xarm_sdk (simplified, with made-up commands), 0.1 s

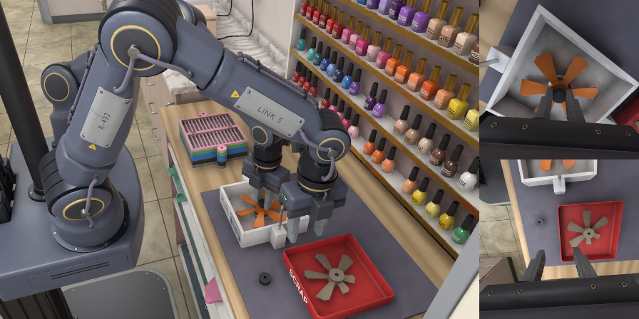R 453 -366 185, 0 0 -100, 100 -1 0, 46. L 465 -143 59, 0 0 -100, 49 -87 0, 21. Base. Camera 141 -803 755, 29 74 -61, 94 -34 3
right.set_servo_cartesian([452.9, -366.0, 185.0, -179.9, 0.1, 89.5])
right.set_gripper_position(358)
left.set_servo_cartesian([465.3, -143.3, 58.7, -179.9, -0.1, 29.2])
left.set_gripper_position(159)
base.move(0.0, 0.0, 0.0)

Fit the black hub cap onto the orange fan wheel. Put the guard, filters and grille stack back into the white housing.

right.set_servo_cartesian([453.3, -366.2, 184.7, -179.8, 0.1, 89.5])
left.set_servo_cartesian([464.6, -142.4, 47.1, -179.9, 0.0, 29.2])
left.set_gripper_position(0)
base.move(0.0, -0.1, 0.0)
